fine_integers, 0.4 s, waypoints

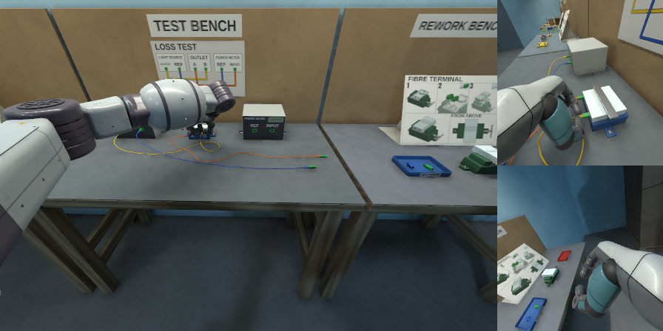R 759 -402 284, 70 33 -64, 43 -91 0, 9, tips 24 37 133, 26 79 135, 9 54 92. L 864 624 46, 39 19 -90, 50 -86 4, 0, tips 22 -45 133, 27 -71 136, 9 -55 80. Base. Camera 254 43 446, 71 40 -58, 49 -87 0
75854,-40193,28385,-26227,-5869,-12347,896,2379,3719,13346,2630,7909,13511,851,5402,9248,86411,62398,4570,-28762,-7927,-6747,0,2189,-4532,13299,2698,-7130,13604,871,-5512,7992,0,0,0

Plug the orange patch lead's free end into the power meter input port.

75885,-40223,28396,-26228,-5870,-12346,916,2388,3678,13347,2629,7915,13507,850,5384,9210,86454,62436,4579,-28734,-7903,-6826,643,2389,-3832,13299,2598,-7830,13504,872,-5385,9250,-3,-38,-4
